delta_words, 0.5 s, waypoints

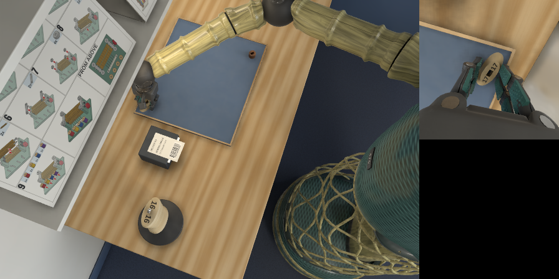R -240 1338 615, -9 100 3, -93 -9 36, 39. Base. Camera 1369, 0 95 32, 100 0 0

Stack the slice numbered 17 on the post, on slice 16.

R left 10 down 1 away 4 ccw 1 B500500500
